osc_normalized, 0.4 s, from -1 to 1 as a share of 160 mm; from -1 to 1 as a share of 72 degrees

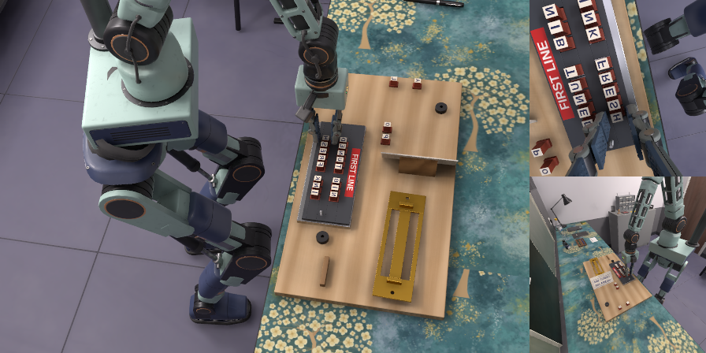R 360 -80 64, 1 1 -100, -97 25 -1, 26. Camera 319 -952 1270, -6 54 -84, 99 -5 -11

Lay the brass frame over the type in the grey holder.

[0.072, -0.156, 0.225, 0.000, 0.000, -0.003, -0.18]
